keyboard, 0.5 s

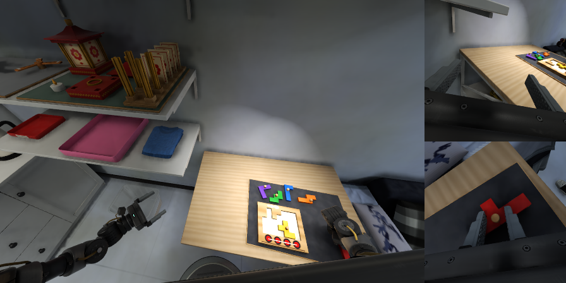R 635 841 137, 52 79 -33, -53 0 -85, 32. L -269 724 284, 75 7 66, 66 3 -75, 110. Base. Camera 882, 0 72 70, 100 0 0

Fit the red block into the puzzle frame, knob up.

R> f1 x24
